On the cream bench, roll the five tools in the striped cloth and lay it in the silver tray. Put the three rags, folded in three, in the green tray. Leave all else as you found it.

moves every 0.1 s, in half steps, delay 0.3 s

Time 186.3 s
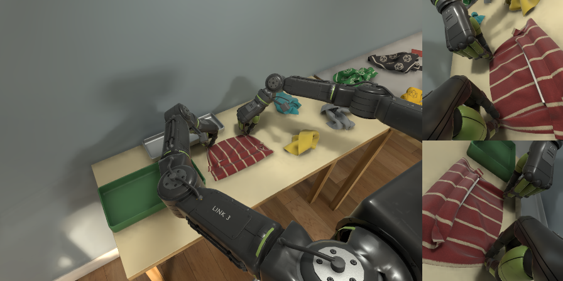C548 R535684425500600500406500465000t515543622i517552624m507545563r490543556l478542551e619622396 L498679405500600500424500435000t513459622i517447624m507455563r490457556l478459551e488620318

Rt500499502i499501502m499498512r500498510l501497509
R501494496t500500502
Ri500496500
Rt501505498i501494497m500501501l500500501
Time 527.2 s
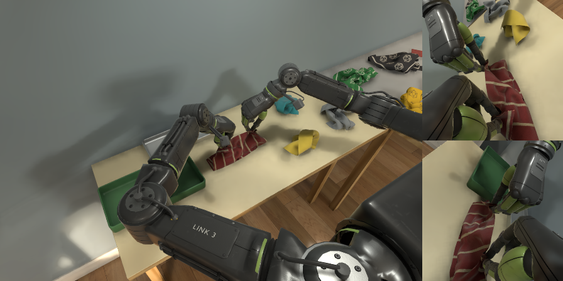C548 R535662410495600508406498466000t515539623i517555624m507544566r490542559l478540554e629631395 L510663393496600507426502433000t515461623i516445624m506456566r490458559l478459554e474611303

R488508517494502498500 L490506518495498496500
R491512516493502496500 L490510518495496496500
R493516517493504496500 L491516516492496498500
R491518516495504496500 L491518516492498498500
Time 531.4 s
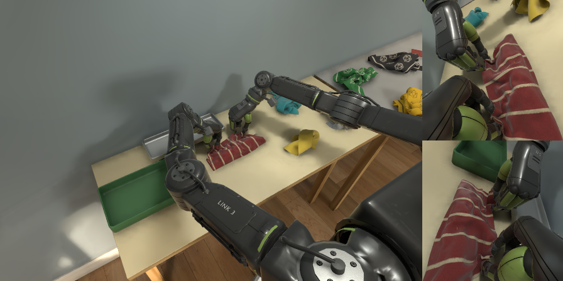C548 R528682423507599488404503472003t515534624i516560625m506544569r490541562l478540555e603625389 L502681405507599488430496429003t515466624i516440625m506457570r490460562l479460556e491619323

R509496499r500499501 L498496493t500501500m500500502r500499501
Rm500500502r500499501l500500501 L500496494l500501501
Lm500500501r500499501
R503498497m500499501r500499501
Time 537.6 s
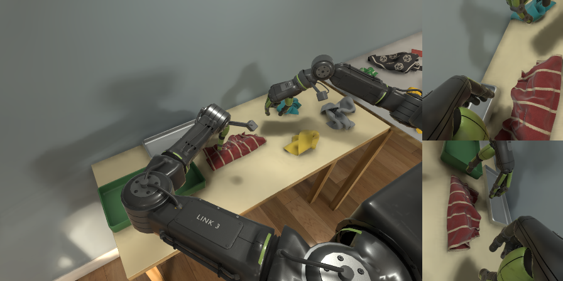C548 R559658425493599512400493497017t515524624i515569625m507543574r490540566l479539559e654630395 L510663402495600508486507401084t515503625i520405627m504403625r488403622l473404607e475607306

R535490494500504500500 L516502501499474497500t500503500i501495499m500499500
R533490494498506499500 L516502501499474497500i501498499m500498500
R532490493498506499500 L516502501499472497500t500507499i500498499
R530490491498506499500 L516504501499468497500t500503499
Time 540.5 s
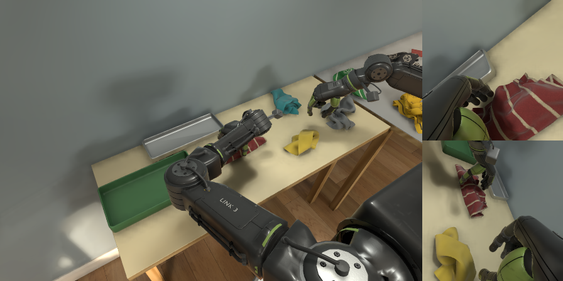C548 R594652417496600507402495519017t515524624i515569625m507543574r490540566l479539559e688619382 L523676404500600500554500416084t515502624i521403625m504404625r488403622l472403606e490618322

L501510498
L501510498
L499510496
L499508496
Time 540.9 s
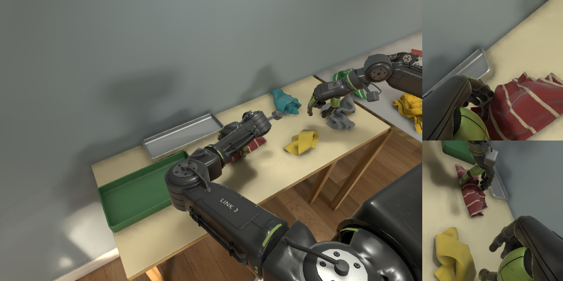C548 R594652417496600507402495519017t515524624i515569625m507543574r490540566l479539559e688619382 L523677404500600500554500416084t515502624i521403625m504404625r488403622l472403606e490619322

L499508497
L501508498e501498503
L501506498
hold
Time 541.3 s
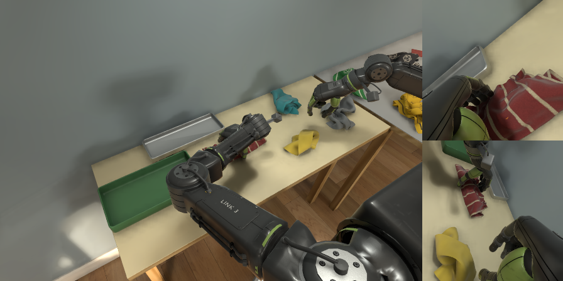C548 R594652417496600507402495519017t515524624i515569625m507543574r490540566l479539559e688619382 L523680404500600500554500416084t515502624i521403625m504404625r488403622l472403606e491620322

hold
Lt500498500i500503501m500503500r500503500l500502501
Lt500496501i500504501m500501500r500507500l500506502
Lt500498500i500503500m500502500r500502500l500501500
Lt500498500r500504500l500504501
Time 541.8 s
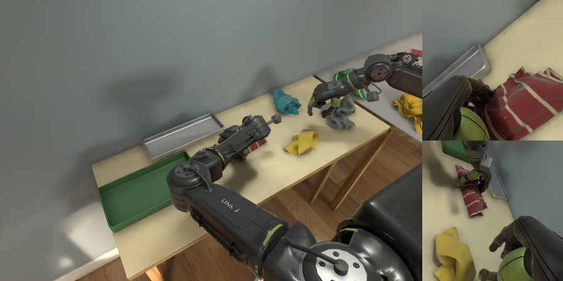C548 R594652417496600507402495519017t515524624i515569625m507543574r490540566l479539559e688619382 L523682404500600500554500416084t515502624i521404625m504404625r488403622l472403606e491620322

Lt500494500i500503500m500502500l500502501
Lt500501500i501499500m500501500r500498500l500499500
Lt500499500i501502500m500503500r500499500l500499500
Lt500499500i500502500m500501500r500504500l500503501
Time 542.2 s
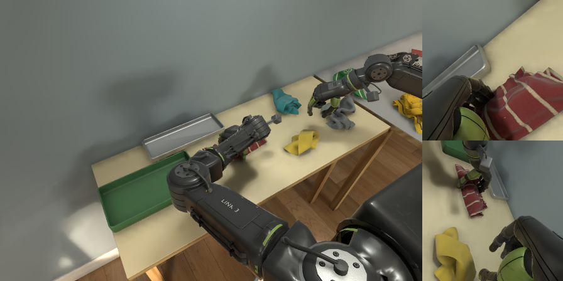C548 R594652417496600507402495519017t515524624i515569625m507543574r490540566l479539559e688619382 L523682404500600500554500416078t515499625i520407625m504406625r488408622l472406607e491620322

Lt500493500i500505500m500502500
Lt500489500i500506500m500503500l500504501
Lt500490500i500506500m500504500r500503500l500503501
Lt500491499i500506500m500505500r500504500l500504500
Lt500493499i500507500m500506500r500506500l500506500
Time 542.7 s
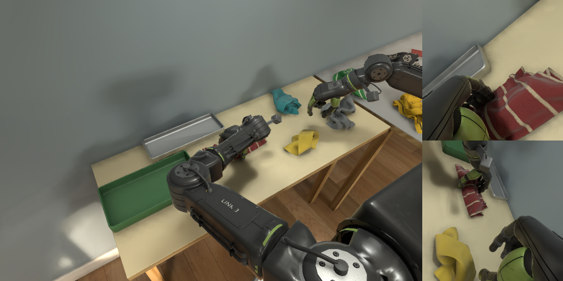C548 R594652417496600507402495519017t515524624i515569625m507543574r490540566l479539559e688619382 L523682404500600500554500416071t515495625i521410625m504408625r488412622l472410609e491620322

Li500506500m500506500r500507500l500507500
Lt500496500i500505500m500506500r500507500l500506500
Lt500498500i500504500m500505500r500507500l500506500
Lt500497500i500503500m500504500r500505500l500505500
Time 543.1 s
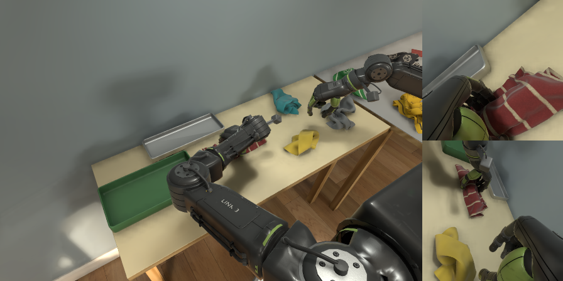C548 R594652417496600507402495519017t515524624i515569625m507543574r490540566l479539559e688619382 L523682404500600500554500416055t515485624i521417625m504413625r488416622l472414609e491620322

Li500503500m500504500r500505500l500504500
Lt500496500i500503500l500503500
Lt500491498i500506499m500504499r500504500l500503500
Lt501489498i500507499m500504499r500504500
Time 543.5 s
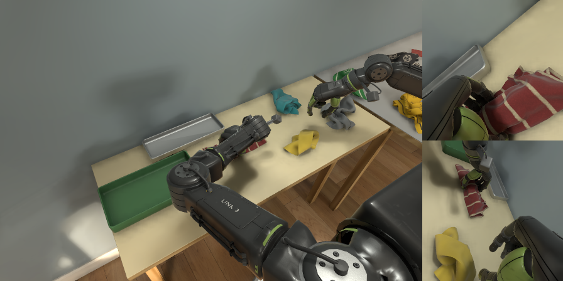C548 R594652417496600507402495519017t515524624i515569625m507543574r490540566l479539559e688619383 L523682404500600500554500416045t515482624i521423625m504421625r488424622l472423609e491620322

Lt501488498i500507499l500502500
hold
Lt500493499r500503499l501502500
Lt500495500i500504500r500504499
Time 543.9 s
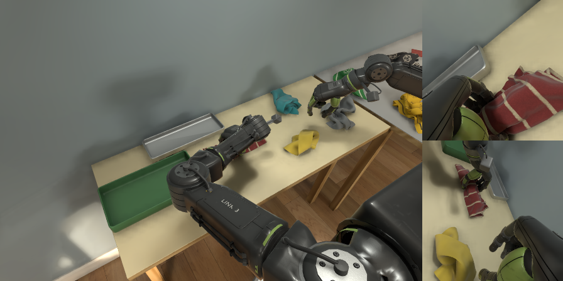C548 R594652417496600507402495519017t515524624i515569625m507543574r490540566l479539559e688619383 L523681404500600500554500416042t515482624i521425625m504424625r488426622l472426609e491620322

hold
Ll500501500
Lt500493499i500505499m500502500r500504500
hold
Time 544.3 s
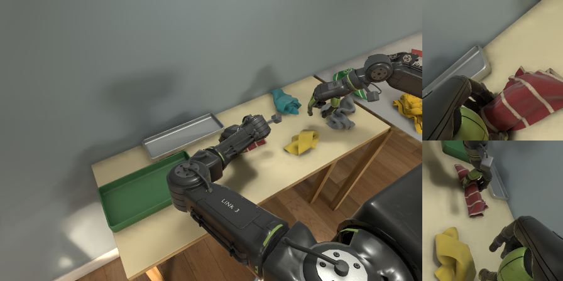C548 R594652417496600507402495519017t515524624i515569625m507543574r490540566l479539559e688619383 L523681404500600500554500416038t516479624i521426625m504426624r487428622l473429609e491620322

hold
hold
hold
hold
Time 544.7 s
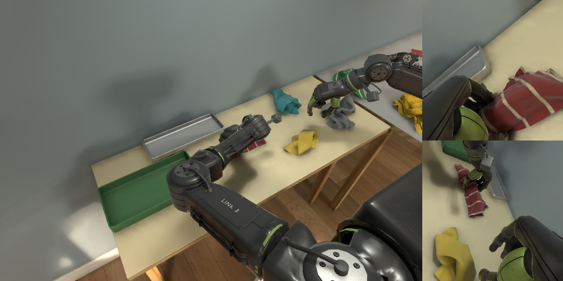C548 R594652417496600507402495519017t515524624i515569625m507543574r490540566l479539559e688619383 L523681404500600500554500416038t516480624i521427625m504427624r487429622l473430609e491620322

hold
hold
L501500496501500498500
L499496497
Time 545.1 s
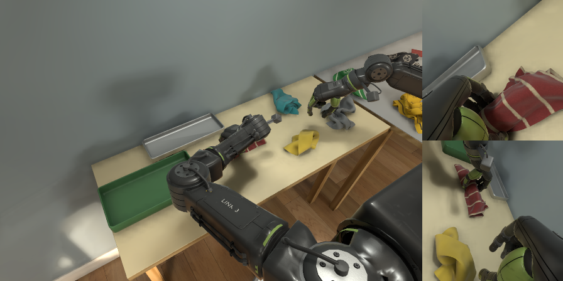C548 R594652417496600507402495519017t515524624i515569625m507543574r490540566l479539559e688619383 L523681404500600500554500416038t516480624i521427625m504427625r487429622l473430609e491620322

L499494497
L498492499l500501500
L494490505t500493499
L489490507i500504499r500502499
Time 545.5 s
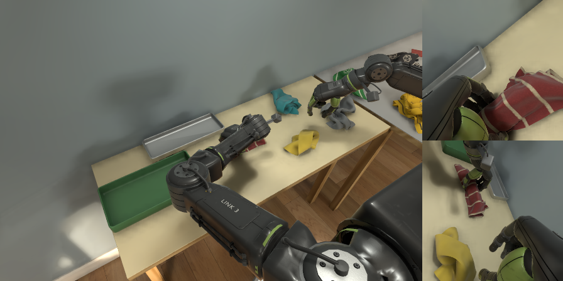C548 R594652417496600507402495519017t515524624i515569625m507543574r490540566l479539559e688619383 L523680404500600500554500416037t516480624i521427625m504428624r487430622l473430609e491620322

L486492510t500494499m500501500l500501500
L486494512i500504500r500502500
L486496510502500501500l500501500
L486496510m500501500l500501500
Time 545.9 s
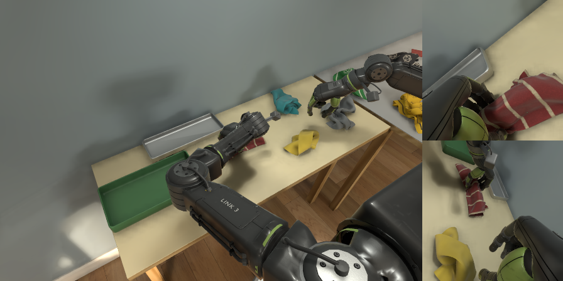C548 R594652417496600507402495519017t515524624i515569625m507543574r490540566l479539559e688619382 L522679405501600500554500416032t516476624i521429625m504428624r487432622l472430609e491619322

L486496510504502501500t500496499i500503499m500502500r500502500l500502500
L488498511i500503499
L487498508503502503500t500496500
L490498505
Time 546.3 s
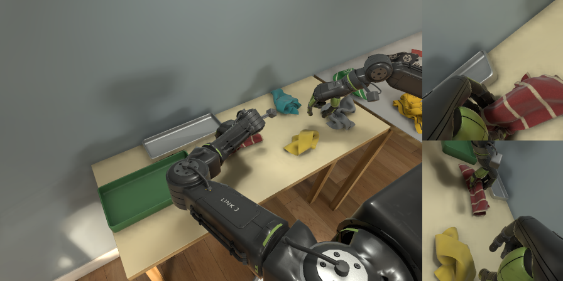C548 R594652417496600507402495519017t515524624i515569625m507543574r490540566l479539559e688619383 L519678408500600500554500416029t516474624i521431625m504429624r487433622l472431609e491618323

L492498504i500503500
L495498503502500501500t500496499m500501500r500502500l500501500
hold
L499500497t500495499i499504499m500501500l500502500
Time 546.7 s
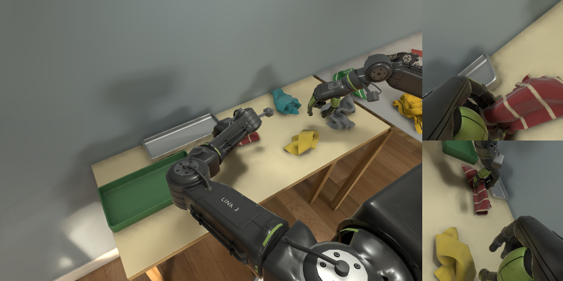C548 R594652417496600507402495519017t515524624i515569625m507543574r490540566l479539559e688619382 L517678411499600502553503415027t516473624i521432625m504431624r487434622l472433609e491618323

hold
hold
Lm500501500
hold
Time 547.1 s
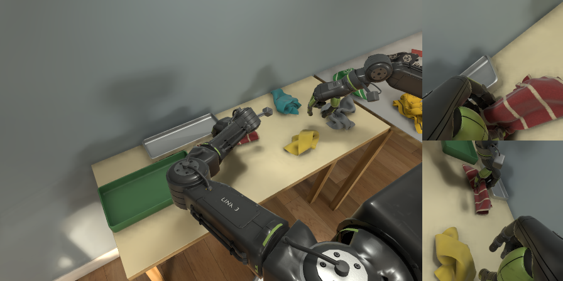C548 R594652417496600507402495519017t515524624i515569625m507543574r490540566l479539559e688619383 L516678411499600503553503415026t516473624i521432625m504432624r487435622l472434609e491618323

hold
Lr500502499
hold
hold
hold
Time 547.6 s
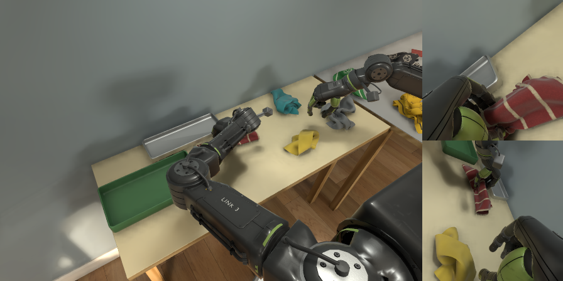C548 R594652417496600507402495519017t515524624i515569625m507543574r490540566l479539559e688619382 L516678411499600503553503415025t515473624i521433625m504433624r487435622l472435609e491618323

hold
hold
hold
hold
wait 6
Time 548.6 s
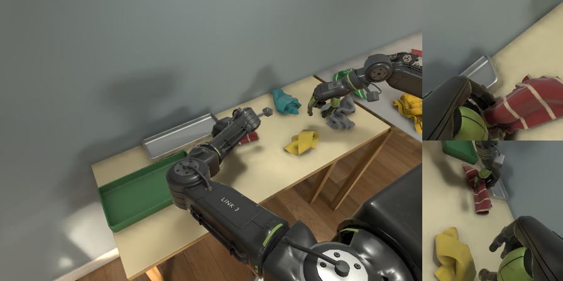C548 R594652417496600507402495519017t515524624i515569625m507543574r490540566l479539559e688619383 L516678411499600503553503415025t515473624i521433625m504433624r487436622l472435609e491618323

hold
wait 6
L498498499
L496496499
L496492499
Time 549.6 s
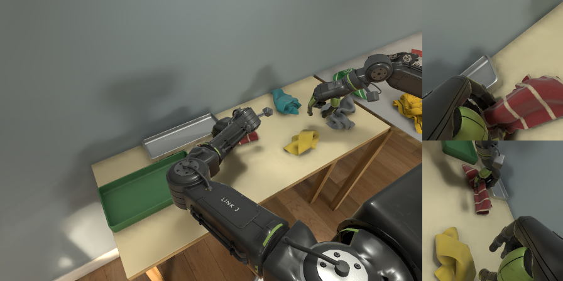C548 R594652417496600507402495519017t515524624i515569625m507543574r490540566l479539559e688619383 L516678411499600503553503415025t515473624i521433625m504433624r487436622l472435609e491618323

L496488501
L496486501t500496499
L496484501t500496499i500503500m500501500r500501500l500501500
L496484501t500496499i500503500m500502500
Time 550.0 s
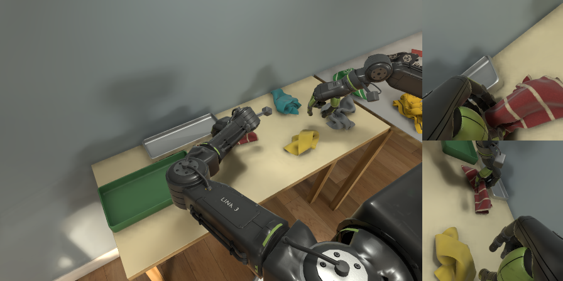C548 R594652417496600507402495519017t515524624i515569625m507543574r490540566l479539559e688619383 L516677412499600503553503415022t516470623i520434625m504433624r487437621l472435609e491618323

L495484503502500501500t500495499i500503500
L493486502t500497500m500502500r500501500l500501500
L493486502t500500501r500502500l500502500
L494488500502500501500t500503501
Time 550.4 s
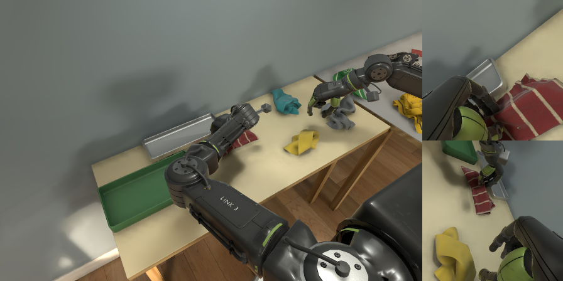C548 R594652417496600507402495519017t515524624i515569625m507543574r490540566l479539559e688619382 L515674412498600503553504415015t516466622i520438624m504434624r487438621l472436609e490617323

L494490500t499509502i501495501m500498501r500494500l500494500e497486501
L496492501e499490502
L496492499
hold
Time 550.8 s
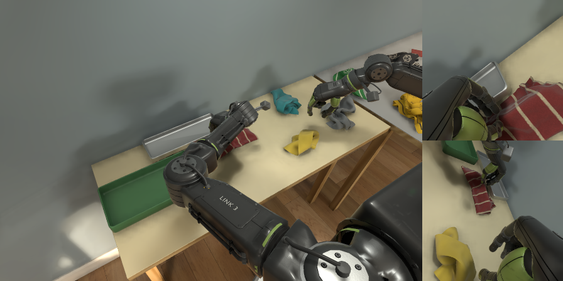C548 R594652417496600507402495519017t515524624i515569625m507543574r490540566l479539559e688619382 L514672413498600504553505415013t516465623i520439624m504435624r487439621l472438609e490616323

Li500499500
hold
hold
hold
hold
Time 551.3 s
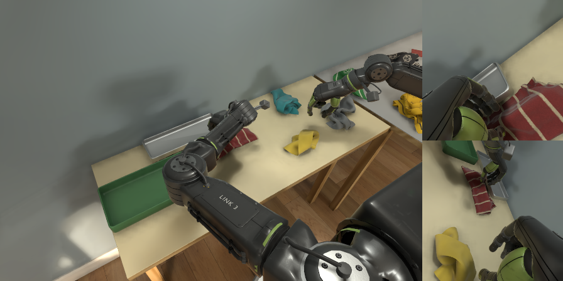C548 R594652417496600507402495519017t515524624i515569625m507543574r490540566l479539559e688619382 L513671413498600504553505415024t515473624i521434625m504434625r487433621l472431609e490614323

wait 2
Lt500507500i500493500m500493500r500493500l501493500
L501498496t500519500i500481500m500481500r501487501l500482500
L503498497t500524500i500476500m500482501r501480501l500480499
L503498497m500483500l501487499
L505498497r500488499
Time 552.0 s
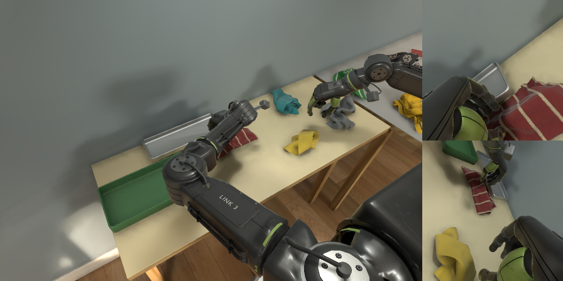C548 R594652417496600507402495519017t515524624i515569625m507543574r490540566l479539559e688619382 L513671413498600504553505415027t515474624i521432625m504432625r487431621l472429609e490614323

L506498495500498500500l500497499
L506498495l500497499
L506498495
L508498496
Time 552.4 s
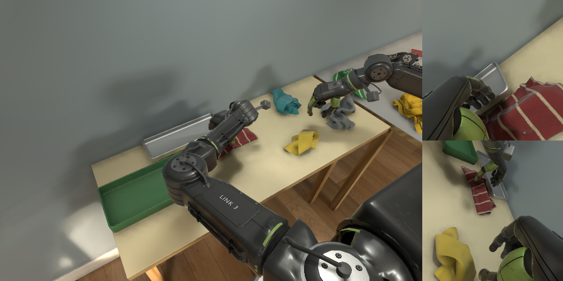C548 R594652417496600507402495519017t515524624i515569625m507543574r490540566l479539559e688619382 L514671413498600504553505415072t514497625i521409625m504410626r488411622l473409609e490614323

L507498498
L505498497
L503498497500498500500
L503498497
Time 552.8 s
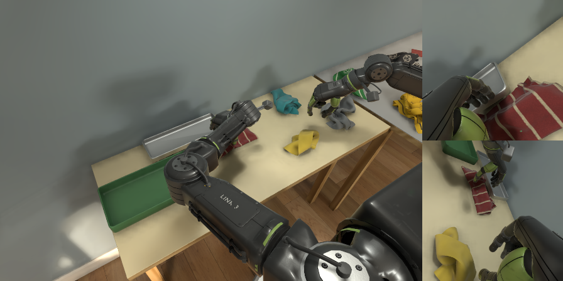C548 R594652417496600507402495519017t515524624i515569625m507543574r490540566l479539559e688619382 L515671413498600504554505416074t514498624i521409625m504409626r488408621l473407608e490615323

L503498497
hold
hold
hold
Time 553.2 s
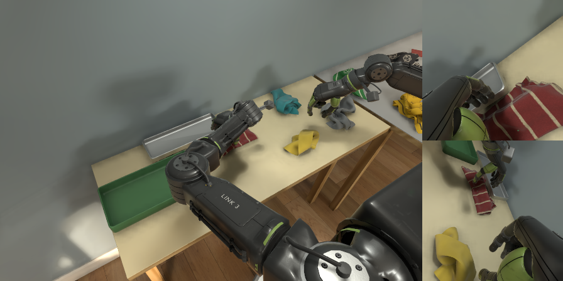C548 R594652417496600507402495519017t515524624i515569625m507543574r490540566l479539559e688619382 L516671413498600504554505416074t514498624i521409625m504409626r488408621l473407608e491615324

hold
L499500497
L499504497502500501500
L501508498
L501510498
L501510498
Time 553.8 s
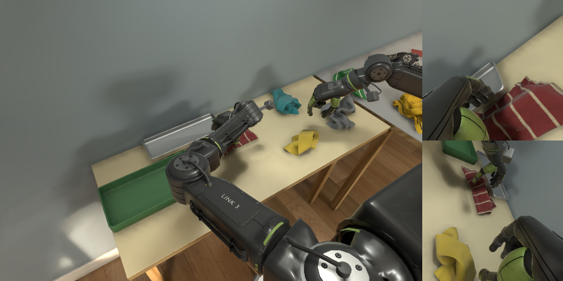C548 R594652417496600507402495519017t515524624i515569625m507543574r490540566l479539559e688619382 L517672413498600504554505416074t514498624i521409625m504409626r488408621l473407608e491615324

L499510497
L499508497
L499508497
L501510498
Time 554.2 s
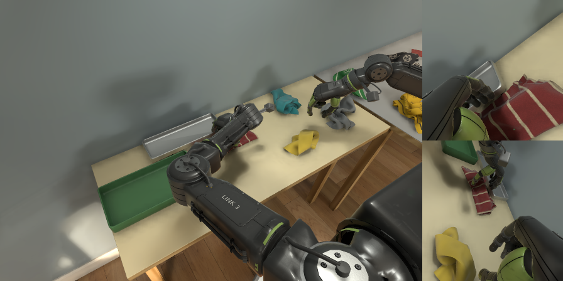C548 R594652417496600507402495519017t515524624i515569625m507543574r490540566l479539559e688619382 L517674413497600505554505416074t514498624i521409625m504409626r488408621l473407608e491616324

L501510498
L499508497
L499508497
L499508497
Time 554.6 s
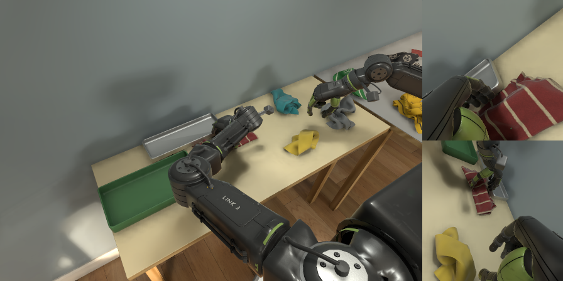C548 R594652417496600507402495519017t515524624i515569625m507543574r490540566l479539559e688619382 L517677413497600505554505416074t514498624i521409625m504409626r488408621l473407608e492618324

L499510497
L499510497
L501508496
L501504498
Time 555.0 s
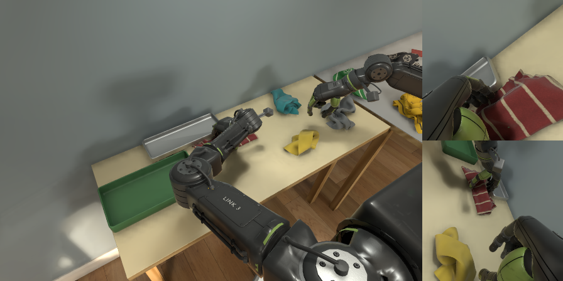C548 R594652417496600507402495519017t515524624i515569625m507543574r490540566l479539559e688619382 L517679413497600505554505416074t514498624i521409625m504409626r488408621l473407608e492619324

L501502498
hold
hold
hold
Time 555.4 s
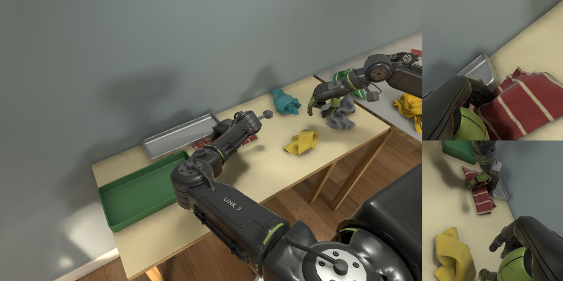C548 R594652417496600507402495519017t515524624i515569625m507543574r490540566l479539559e688619382 L517681413497600505554505416074t514498624i521409625m504409626r488408621l473407608e493620324

hold
L499498497
L499502497
L499504497
L499504497
hold
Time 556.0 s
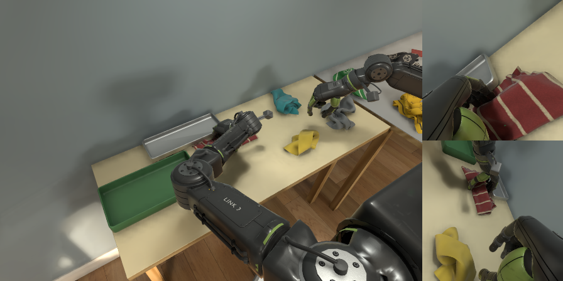C548 R594652417496600507402495519017t515524624i515569625m507543574r490540566l479539559e688619382 L517682413497600505554505416074t514498624i521409625m504409626r488408621l473407608e493620324

Lt501499500
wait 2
L501504498t501497500i500502500r500507500l500506502
Lt501491501i500505501m500502500
L501502498500500500500t501486501i499508501m500504500l500505501
L499502497498500499500t501480500i499509500m500505499l500502500
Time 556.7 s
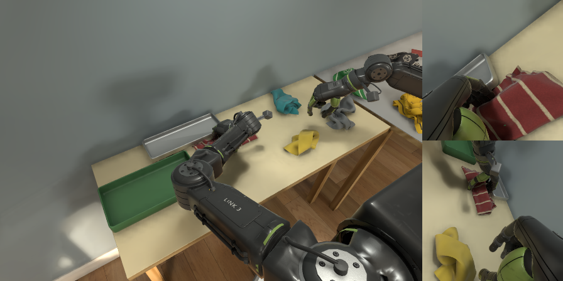C548 R594652417496600507402495519017t515524624i515569625m507543574r490540566l479539559e688619383 L517682413498600505554505416075t515498624i521409625m504409626r488408621l473407608e493621324

Lt501486500i500505500r500501500
Lt501485498i500507499m500506499r500504500l500503500
L499504497500500500500t501486498i500509499m500508500r500508500l500508500
L499502497498500499500t501486498i500510499m500509500r500509500l500508500
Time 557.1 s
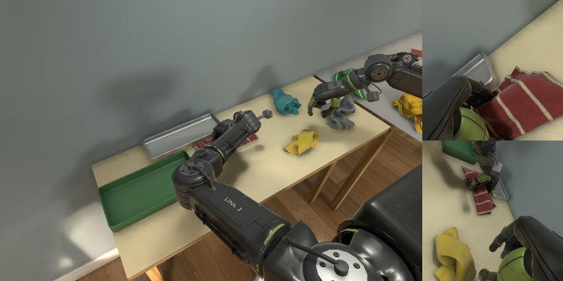C548 R594652417496600507402495519017t515524624i515569625m507543574r490540566l479539559e688619383 L517682413499600503554503416057t515487625i521417626m504413625r488415621l473413609e493621324

Lt501487498i500510499m500508500r500508500l500508500
L499502497t501487498i500511499m500506500r500507500l500505500
Lt501489498m500505500r500502500l500505500
Lt500492499i500508499r500502500l500504500
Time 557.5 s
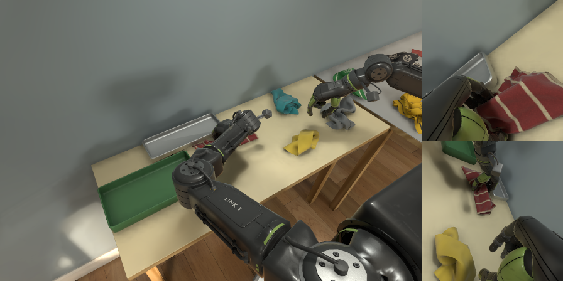C548 R594652417496600507402495519017t515524624i515569625m507543574r490540566l479539559e688619383 L517682413499600502554502416041t515478624i521422625m504422625r488422622l473421609e493621324

Lt501487497i500510498m500505499r500502499l500503500
Lt501486497i500511498l500502500
L501504496t501485497m500506499
Lm500505499
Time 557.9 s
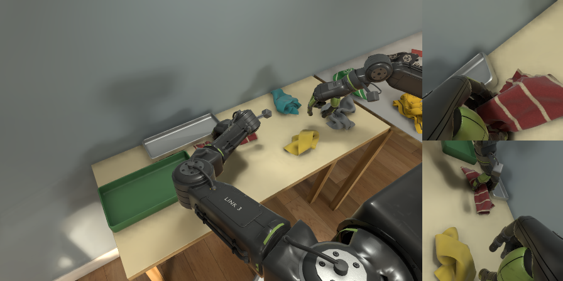C548 R594652417496600507402495519017t515524624i515569625m507543574r490540566l479539559e688619383 L517682413499600502554502416039t516478624i521424625m504425625r488425622l473427609e493621324

Lt501484496
Lm500505499
Li500511498
L501502496
